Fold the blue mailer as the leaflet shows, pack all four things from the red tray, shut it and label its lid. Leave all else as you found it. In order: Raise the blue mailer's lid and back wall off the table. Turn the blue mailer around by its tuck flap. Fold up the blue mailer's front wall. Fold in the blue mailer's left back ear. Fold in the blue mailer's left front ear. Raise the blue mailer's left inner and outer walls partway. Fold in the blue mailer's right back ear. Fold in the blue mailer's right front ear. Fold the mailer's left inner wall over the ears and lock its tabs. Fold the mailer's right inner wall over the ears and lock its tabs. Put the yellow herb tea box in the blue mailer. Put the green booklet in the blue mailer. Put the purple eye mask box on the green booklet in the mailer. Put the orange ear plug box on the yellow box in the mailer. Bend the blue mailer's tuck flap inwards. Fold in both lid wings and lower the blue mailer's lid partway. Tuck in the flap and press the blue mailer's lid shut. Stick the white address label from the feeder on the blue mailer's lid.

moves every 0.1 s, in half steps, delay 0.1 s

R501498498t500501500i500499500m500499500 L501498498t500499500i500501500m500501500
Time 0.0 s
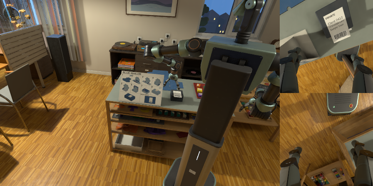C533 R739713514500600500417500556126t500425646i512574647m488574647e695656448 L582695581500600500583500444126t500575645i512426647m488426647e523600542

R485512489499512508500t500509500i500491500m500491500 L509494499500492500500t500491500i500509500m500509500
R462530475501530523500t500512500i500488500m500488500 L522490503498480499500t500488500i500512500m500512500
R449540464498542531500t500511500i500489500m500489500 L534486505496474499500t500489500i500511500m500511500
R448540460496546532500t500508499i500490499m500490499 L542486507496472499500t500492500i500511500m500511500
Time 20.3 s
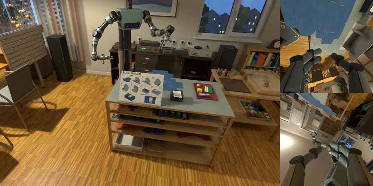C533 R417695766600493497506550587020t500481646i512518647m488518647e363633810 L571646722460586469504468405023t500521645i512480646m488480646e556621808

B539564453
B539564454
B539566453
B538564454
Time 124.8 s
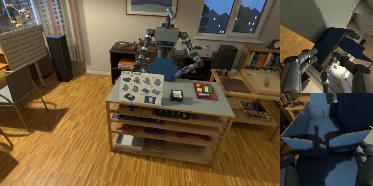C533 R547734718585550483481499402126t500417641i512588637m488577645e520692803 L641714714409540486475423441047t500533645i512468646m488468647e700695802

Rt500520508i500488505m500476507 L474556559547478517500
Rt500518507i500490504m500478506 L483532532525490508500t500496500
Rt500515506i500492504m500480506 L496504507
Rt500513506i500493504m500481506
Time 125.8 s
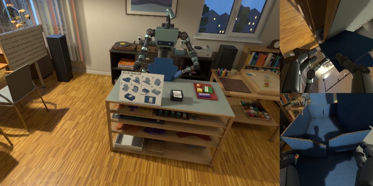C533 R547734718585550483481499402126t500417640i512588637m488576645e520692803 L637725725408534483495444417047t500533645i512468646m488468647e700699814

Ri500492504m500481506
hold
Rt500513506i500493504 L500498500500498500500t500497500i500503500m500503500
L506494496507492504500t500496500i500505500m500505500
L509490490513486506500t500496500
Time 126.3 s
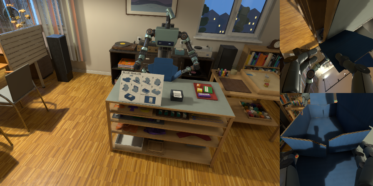C533 R547734718585550483481499402126t500417640i512588637m488576645e520692803 L636725725408534483495444417046t500532645i512469646m488468647e700699814

Rt500512505i500494503m500483505 L501488490504494501500t500496500i500505500m500505500
Rt500511505m500484505 L490484492489508494500t500496500i500504500m500504500
Ri500495502 L485482495480514491500t500494499i500504499m500505499
Rm500485505 L484484497478516489500t500499500i500502500m500502500
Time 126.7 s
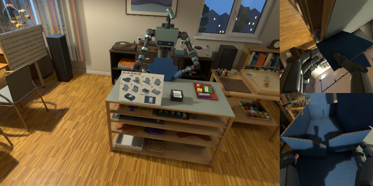C533 R547734718585550483481499402126t500416640i512588638m488576645e520692803 L637722723408534481497445416036t500527645i512474646m488474647e700699813

L484484497478516489500t500494499i500505499m500505499
Ri500494503m500484505 L485484495480516489500t500488497i500510498m500510498
Rt500512505i500493503m500483505 L483486494480516489500t500501501i500499501m500499501
L481488494480516491500
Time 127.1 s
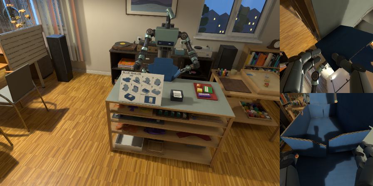C533 R547734718585550483481499402126t500416640i512588637m488576645e520692803 L633719722409539487481433429019t500518643i512481645m488481645e696700808

Ri500493504 L480490496482516492500m500494501
Rt500515507i500491505m500481506 L482490496482518492500
Rt500517507i500489505m500478506 L482490496480516491500i500499500
Ri500489505 L481490494480516491500
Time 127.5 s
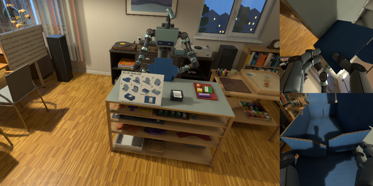C533 R547734718585550483481499402126t500416640i512587637m488576645e520692803 L629717721410543492470426440031t500524645i512476647m488476647e693700804

Rt500516507i500490505m500479506 L477490494478520491500t500501500
Rt500515506i500491504m500480506 L473492493474522489500
L469492492471524491500
L466492493471524491500
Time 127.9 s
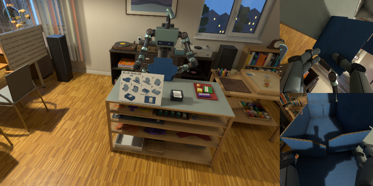C533 R547734718585550483481499402126t500416640i512587637m488576645e519692803 L625716719412548496457419459030t500524645i512476647m488476646e687701799

L468494496473524491500t500503501
Rt500518507i500487506m500478506 L470498496475520492500t500504501
Rt500520508i500486507m500476506 L470500496475520494500
Rt500521509i500484508m500475507 L472500497477520494500t500505501
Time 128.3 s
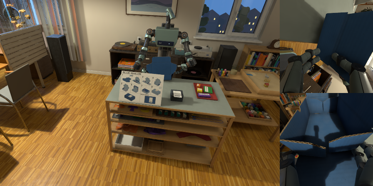C533 R547734718585549483481499402126t500416640i512588637m488576645e519692803 L619715718415553501447417484029t500523645i512476647m488476646e679701794

Rt500522509 L475504500475514492500t500505502
Ri500483508 L474508502473506491500t500505502
Rt500521508i500484507m500476506 L469516505480502489500
Rt500519508i500485507m500477506 L463516505490500484500
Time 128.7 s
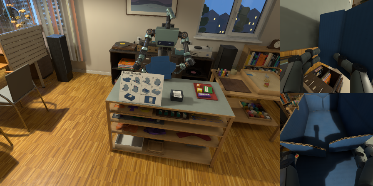C533 R546734718585550483482498402126t500416640i512588637m488576645e519691802 L615715717418557499443418507035t500528646i512476647m488476646e674702794

Rt500527510m500482505 L456518507497498478500t500499500
Rt500528510i500483508m500480506 L453518508497498472500t500497500
Rt500530510i500480510m500477507 L458522505495498463500t500494500
Rt500529509m500475507 L465518503493498456500t500499501
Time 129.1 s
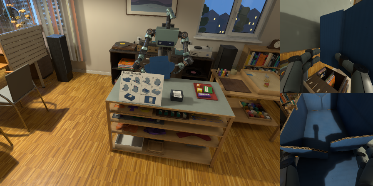C533 R545734718585550483481499402126t500419641i512592634m488579644e518692803 L611717718424565497435425510028t500522644i512476647m488476646e666704794

Ri500478510 L475518505495498458500
L480524504495498463500t500510504
L482530505496498467500t500513504
L480534504496498467500t500517505
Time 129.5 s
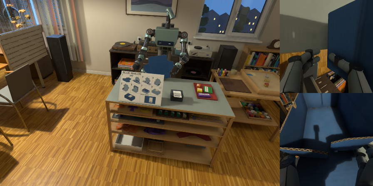C533 R544734718585549483482499402126t500419641i512592634m488579644e518691803 L609721718441580494420442512021t500514643i512476647m488476646e657704793

L477536505497500470500t500520505
L477536505497500476500t500522505
L477540505499500479500t500523504
L475542505499498479500t500523504
